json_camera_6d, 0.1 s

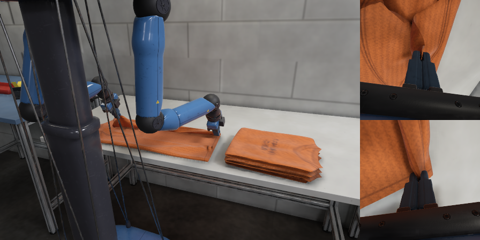R 181 61 1269, 22 61 76, 30 -78 54, 5. L -331 -23 1368, 20 64 74, 31 -76 58, 4. Base. Camera 599, -3 -92 -40
{"right": {"position": [0.181, 0.061, 1.269], "rotation": [-0.928, -0.117, 0.354, 0.305, -0.785, 0.540], "gripper": 0.005}, "left": {"position": [-0.331, -0.023, 1.368], "rotation": [-0.929, -0.116, 0.352, 0.312, -0.756, 0.576], "gripper": 0.004}, "base": [0.000, 0.000, 0.000]}

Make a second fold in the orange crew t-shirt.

{"right": {"position": [0.180, 0.062, 1.267], "rotation": [-0.927, -0.117, 0.356, 0.306, -0.784, 0.540], "gripper": 0.007}, "left": {"position": [-0.334, -0.012, 1.362], "rotation": [-0.929, -0.115, 0.352, 0.317, -0.737, 0.597], "gripper": 0.006}, "base": [0.000, 0.000, 0.000]}
